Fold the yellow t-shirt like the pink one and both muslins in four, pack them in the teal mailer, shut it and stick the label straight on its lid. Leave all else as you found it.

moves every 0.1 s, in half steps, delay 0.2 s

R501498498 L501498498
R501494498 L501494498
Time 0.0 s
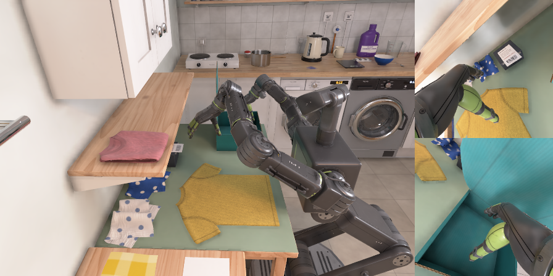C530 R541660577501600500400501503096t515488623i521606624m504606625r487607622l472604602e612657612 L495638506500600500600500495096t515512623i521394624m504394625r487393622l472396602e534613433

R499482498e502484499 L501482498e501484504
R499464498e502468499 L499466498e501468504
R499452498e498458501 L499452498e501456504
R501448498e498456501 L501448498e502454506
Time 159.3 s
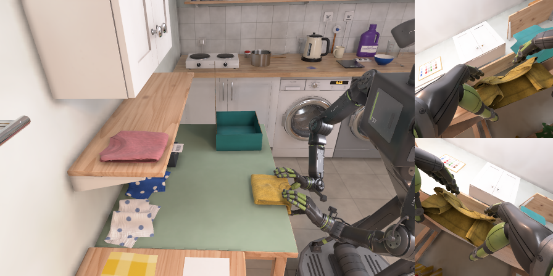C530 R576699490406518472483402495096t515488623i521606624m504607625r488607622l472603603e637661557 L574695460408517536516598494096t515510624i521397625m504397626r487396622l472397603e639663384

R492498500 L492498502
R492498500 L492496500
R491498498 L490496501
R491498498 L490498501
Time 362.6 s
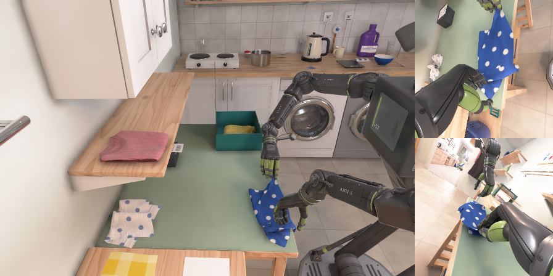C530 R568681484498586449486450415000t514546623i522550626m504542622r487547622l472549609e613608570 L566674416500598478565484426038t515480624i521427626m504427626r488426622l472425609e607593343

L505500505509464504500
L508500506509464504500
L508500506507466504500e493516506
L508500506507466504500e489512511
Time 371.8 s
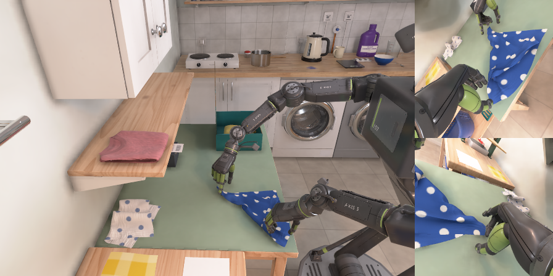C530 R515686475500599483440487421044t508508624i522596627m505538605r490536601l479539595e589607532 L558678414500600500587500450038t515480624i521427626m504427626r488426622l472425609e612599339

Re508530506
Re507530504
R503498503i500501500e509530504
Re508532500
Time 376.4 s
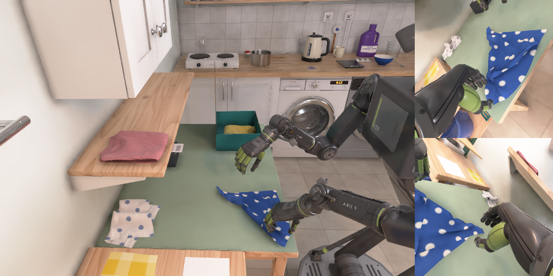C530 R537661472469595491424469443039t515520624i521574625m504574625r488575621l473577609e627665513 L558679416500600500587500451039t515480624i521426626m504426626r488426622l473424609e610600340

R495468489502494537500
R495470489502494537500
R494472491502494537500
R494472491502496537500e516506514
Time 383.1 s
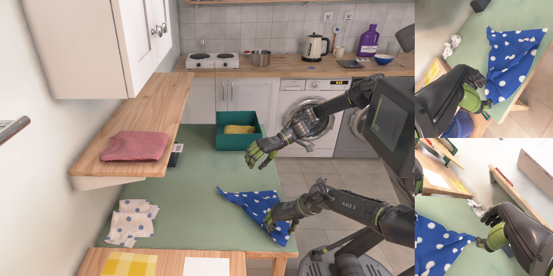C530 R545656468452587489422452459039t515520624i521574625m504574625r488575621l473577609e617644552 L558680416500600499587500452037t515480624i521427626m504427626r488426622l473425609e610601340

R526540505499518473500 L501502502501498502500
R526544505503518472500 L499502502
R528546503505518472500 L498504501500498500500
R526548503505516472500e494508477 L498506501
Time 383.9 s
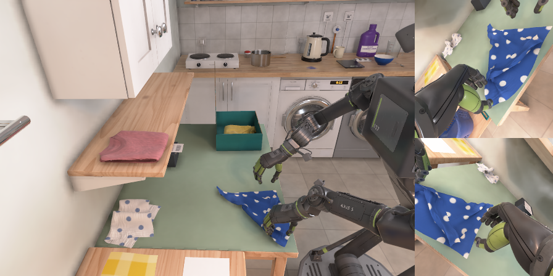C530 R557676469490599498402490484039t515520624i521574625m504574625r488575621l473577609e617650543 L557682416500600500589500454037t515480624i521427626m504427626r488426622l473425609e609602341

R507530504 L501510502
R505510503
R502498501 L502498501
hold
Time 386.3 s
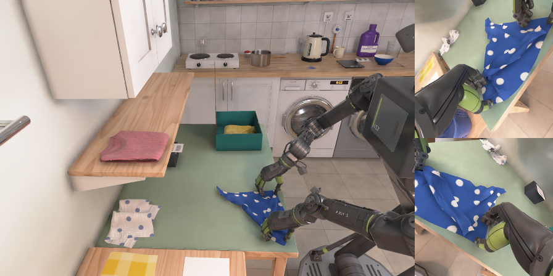C530 R561690470500600499400500492039t515520624i521574625m504574625r488575621l473577609e621655540 L556690416499600500589501454037t515480624i521427626m504427625r488426622l473425609e608607343

R502506501 L502508499i500499500
hold
L504506499
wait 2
Rt500504500i500495500m500496500r500495500l500495500 Lt500495500i500504500m500504500r500505500l500506500
L502506499
R502506501t500505500i500495500m500496500r500495500l500495500 Lt500495500i500505500m500505500r500505500l500505500
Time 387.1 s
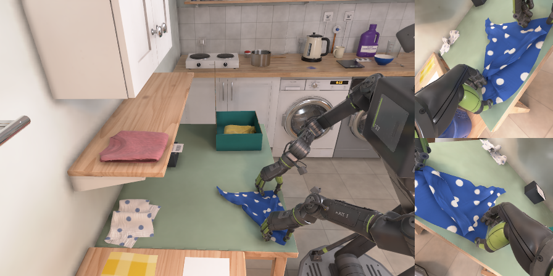C530 R560690470500600499400500492039t515520624i521574625m504574625r488575621l473577609e621655540 L555690416499600500589501454037t515480624i521428625m504427625r488426622l473425609e608607343

Rt500505500i500495500m500496500r500495500l500495500 Lt500495500i500505500m500505500r500505500l500505500
Ri500495500m500496500r500495500l500495500 L504506499t500495500m500504500r500505500l500505500
R502504501t500505500i500495500m500496500r500495500l500495500 Lt500495500i500505500m500505500r500505500l500505500
Rt500505500i500495500m500496500r500495500l500495500 Lt500494500i500505500m500505500r500505500l500505500
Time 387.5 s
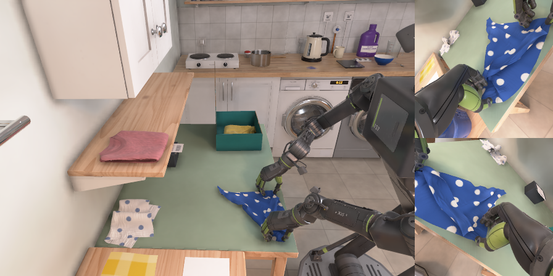C530 R560690470500600499400500492031t515523624i521569625m504569625r488568621l472570609e621655540 L555690416499600500589501454027t515475625i521432625m504433625r488433622l473432609e607607343

R502506501t500505500i500495500m500496500r500495500l500495500 Lt501494500i500505500m500505500r500505500l500505500
Rt500505500i500495500m500496500r500495500l500495500 Lt501493499i500505500m500505500r500505500l500505500
Rt500506500i500494500m500496500r500495500l500495500 L502506499t501492499i500505500m500505500r500505500l500505500
Rt500506500i500494500m500496500r500495500l500495500 L502504499t500493499i500505500m500505500r500505500l500505500
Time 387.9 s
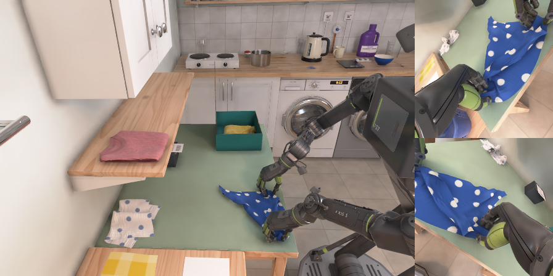C530 R560690470500600499400500492021t515527625i521563626m504564625r488562622l472563609e621655540 L555690416500600500589500454018t514472625i521438625m504439625r488440622l473438609e607607343

Rt500506500i500494500m500496501r500495500l500495500 Lt500495500i500505500m500505500r500505500l500505500
Rt500507499i500494499m500495500r500495500l500495500 L504506499t500496500i500505500m500505500r500505500l500505500
R503506503t501507500i500494500m500495500r500495500l501495500 Lt500496500i500505500m500505500r500505500l500505500
R503504503t501506500i500494500m500495500r500495500l501495500 Lt500495500i500506500m500505500r500505500l500505500
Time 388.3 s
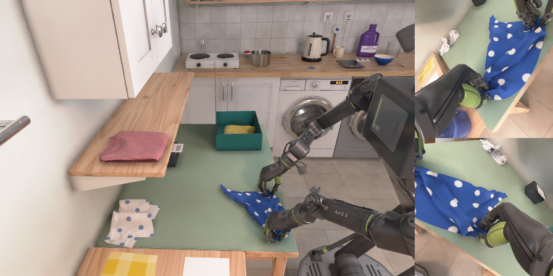C530 R560690470500600499400500492010t514532625i521556626m504558625r488555622l472557609e621655540 L555690416499600500589501454004t515464624i521444625m504445625r488446622l473445609e607607343

Rt501501500i500494499m500495500r500495500l500495500 Lt500493500i500506499m500506500r500504500
Rt500501499i500494498m500494500l500497500 Lt500496499i500505499m500502499
R502506501i500497499m500494499 Lt502480493i499511496m501505497
Rt501513497i499493498m500498499 Lt504466484i498519492m501509495
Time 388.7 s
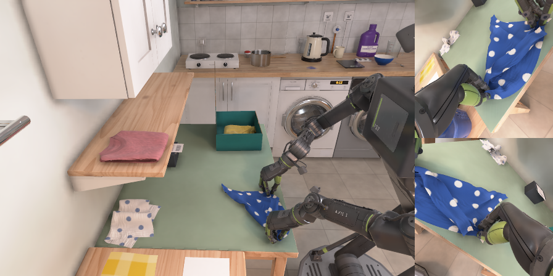C530 R560690470500600499400500492003t515535626i521552626m504553626r487549622l472550609e621655540 L555689417499600500589501454000t515463626i521448626m504450626r488452622l472451609e607607344

Rt503528489i498486494m500496496 L503506497t506457477i498524489m501512494
R502508501t505541480i497479490m501492494 L501504498t506458477
Rt506543477i498478489m501490494 L502504499
hold
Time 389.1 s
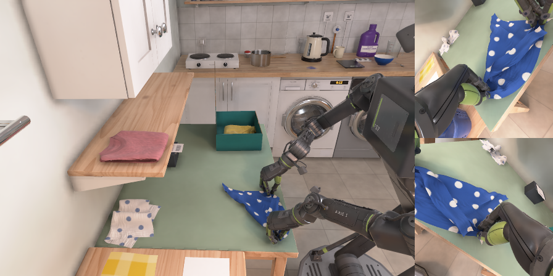C530 R560690470500600499400500492000t514535625i521550625m504551626r488547622l472549609e621655540 L555690416500600500589500454000t515461625i521450626m504452625r488453622l473451609e607607343

R504506501t506540478 L500506500
R502506501
hold
L500504500
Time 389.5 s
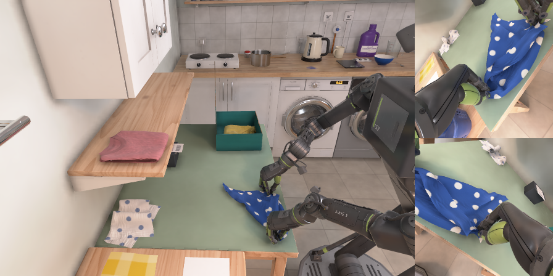C530 R560690470500600499400500492000t514539624i521550626m505551625r488547622l472549609e621655540 L555690416500600500589500454000t515461625i521450626m505452625r488453622l473451609e607607344

R501508502
L498506501
hold
R502506501 L500504500
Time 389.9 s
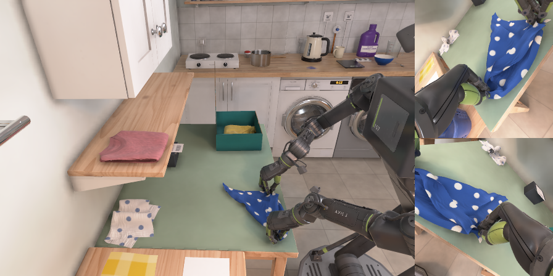C530 R560690470500600499400500492000t514540624i521550626m505551625r488547622l472549609e621654540 L555690416500600500589500454000t515461625i521449626m505452625r488453622l473451609e607607344

L500504500
R501508502t507537480 L498504501
hold
hold
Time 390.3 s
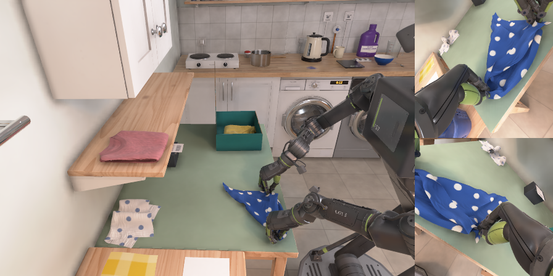C530 R559690470500600499400500492000t513541624i521550626m504551625r488547622l472549609e620654540 L555690417500600500589500454000t515461625i521449626m505452625r488453622l473451609e607607344

R504506501
Rt507537479i497476488m500489494 L500506500
hold
hold
Rm503490495 L502504499
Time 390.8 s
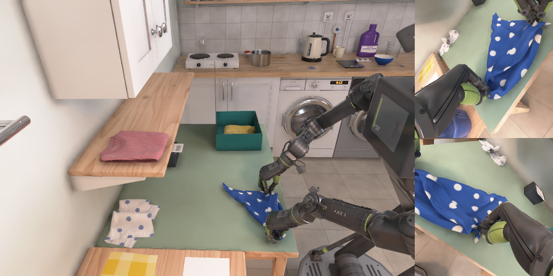C530 R559689470500600499400500492000t513543623i521550626m503551625r488547622l472549609e620654540 L555690417500600500589500454000t515461625i521449626m505452625r488453622l473451609e607607344

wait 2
R505494503502500499500 L502488499500494500500
R505482503502502499500 L501474498500488500500
R505472503 L499462498501484502500
R504466501502502501500t507534480m503490495 L502460499500484500500
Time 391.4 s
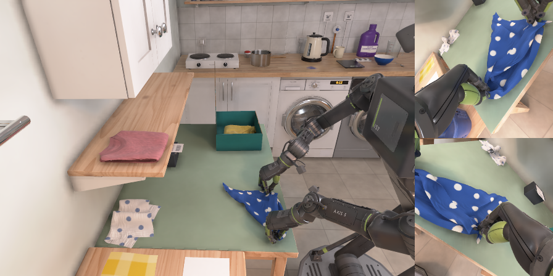C530 R559689470500600499400500492000t513544623i522550626m502549625r488547622l472549609e620654540 L555689417500600500590500456000t515461625i521449626m505452626r488453622l473451609e607607344

R504462501502504501500 L504460499500482500500
R502462501500504500500 L502462499500480500500
R502462501499504498500 L500462500500480500500
R502462501500504500500 L500462500498480501500
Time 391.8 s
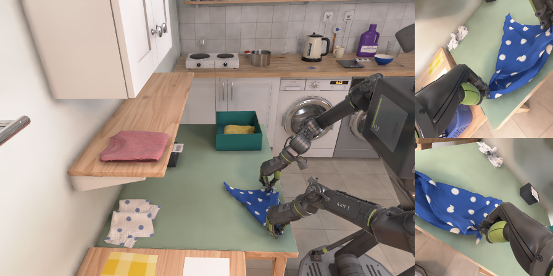C530 R560683470500600501400500494000t513545623i522550626m502549625r488547622l472549609e618653539 L555681416500600500595500467000t515461625i521449626m505452626r488453622l473451609e608605342

R502462499500504500500 L502464499498480501500
R502466499500504500500 L502464499500482500500e493482504
R502478501 L502476501500488500500
hold
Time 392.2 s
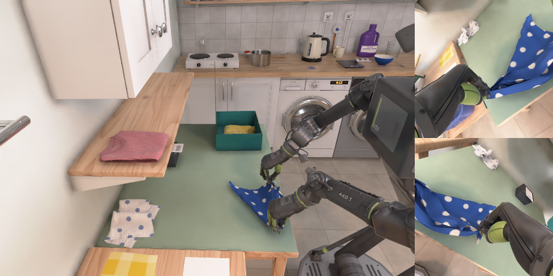C530 R560675470500600501400500497000t513545623i522550626m502549625r488547622l472549609e615651537 L554674415500600500598500482000t515461625i521449626m505452626r488453622l473451609e608603343

hold
R502498501
hold
hold
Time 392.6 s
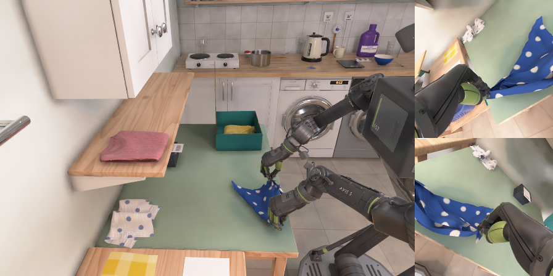C530 R560672470500600501400500498000t513545623i522550626m502549625r488547622l472549609e614651537 L555671415500600500599500488000t515461625i521449626m505452626r488453622l473451609e607601343

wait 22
R502494501 L502494501
R502476501498502501500 L502476499500498500500
R502454501 L502456499500496500500
R503444503e476478494 L504446499500494500500
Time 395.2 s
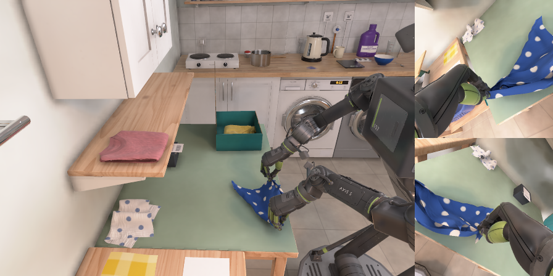C530 R560672470500600501400500498000t513545623i522550626m502549625r488547622l472549609e614651537 L555670415500600500599500487000t515460625i521449626m505452626r488453622l473451609e607601343

R505444503500502500500e474476495 L504444499500494500500
R505444503 L504446501498494501500
R502444501 L502446501498494501500
R502444501500502500500 L502446501500494500500
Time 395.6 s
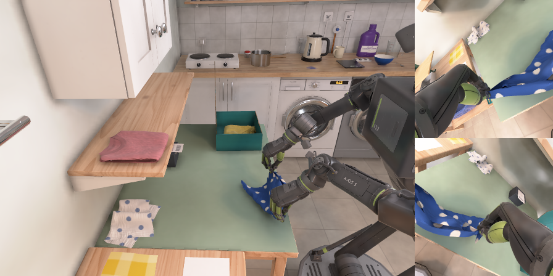C530 R560660470500600500400500500000t513545623i522550626m502549625r488547622l472549609e610647536 L555659415500600500600500491000t515460625i521449626m505452626r488453622l473451609e608597342

R505444503 L504446499
R511446501e474468497 L510448499500496500500
R516448500498500499500e471456508 L516448500499498498500
R523448500e465434522 L523450500
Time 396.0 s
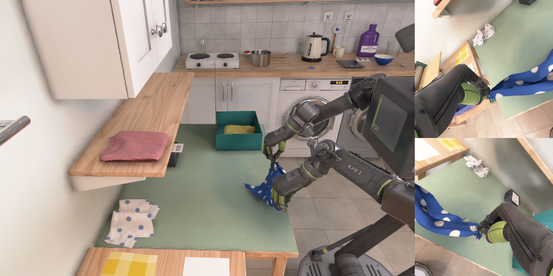C530 R561649470500600500400500501000t513545623i522550626m502549625r488547622l472549609e605642533 L556648414500600500600500495000t515460625i521449626m505452626r488453622l473451609e608592341

R527448501499500496500e463418531 L525452500499500496500e509474495
R527448501e468412527 L527450501e509472495
R527450499499500496500e475418521 L527450501499500496500
R529450498499500496500e479424516 L527452499
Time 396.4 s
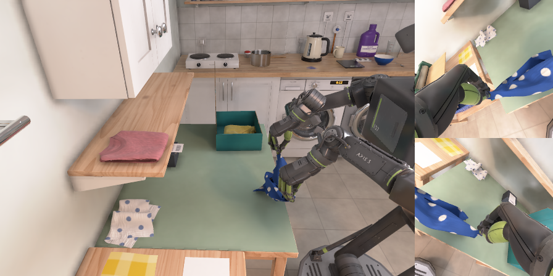C530 R566638470502600500400502500000t513545623i522550626m502549625r488547622l472549609e598629537 L560638414502600500600498496000t515460625i521449626m505452626r488453622l473451609e610588340

R529450500499502496500t507534480e484430510 L529452498501500496500
R533456499498500494500e489434507 L533458499500498494500
R539466498498500494500e492444510 L537464500500498494500
R545474498498500492500e495450505 L544474501500500492500
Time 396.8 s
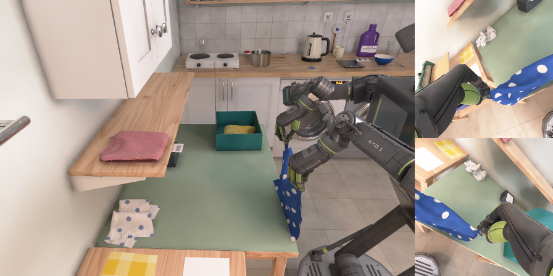C530 R572628470505600500400505501000t513546623i522550626m502550625r488547622l472549609e593612540 L566627413505600500600495496000t516460625i521449626m505452626r488453622l473451609e613583339

R549478499500500492500e496454501 L550480501500500492500
R551482499500500492500e498456499 L552482500498500492500
R549486497500500492500e498462501 L549484499498500492500e506494498
R531488500498498494500e501476502 L531488500500500494500e506496498
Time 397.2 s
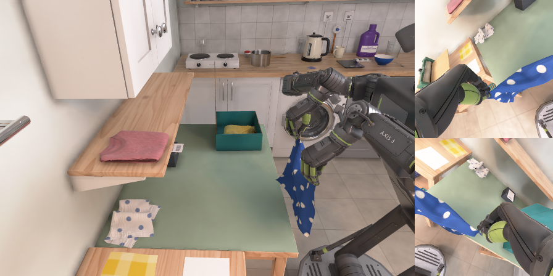C530 R581623470510599500401510501000t513546623i522550626m501550626r488547622l472549609e592600541 L576623413510599500599490496000t516460625i521449626m505452626r488453622l473451609e615580338

Le504496499
R502498501499500498500m504487493
Rm504487493
hold
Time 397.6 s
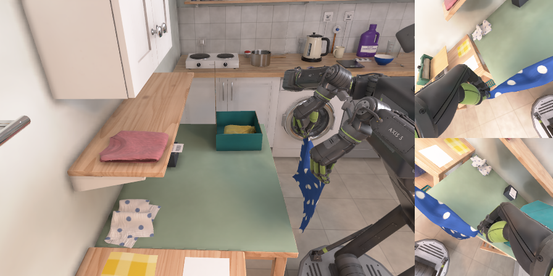C530 R587621470513599499401513500000t513547622i522550626m501551626r488547622l472549609e591595541 L581621413514599500599486496000t516460625i521449626m505452626r488453622l473451609e617578337

hold
Rt507529482
hold
Rt507529483
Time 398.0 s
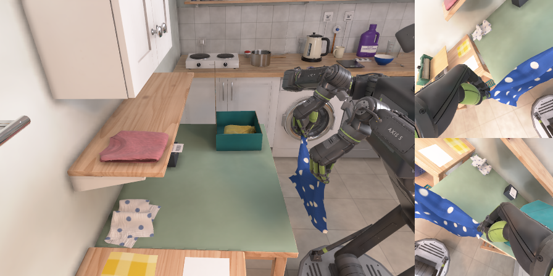C530 R587621469514599499401514501000t512550621i521546624m501552627r488547622l472549609e591595541 L581621413514599499599486496000t515460625i521449626m505452626r488453622l473451609e617578337

hold
hold
hold
hold
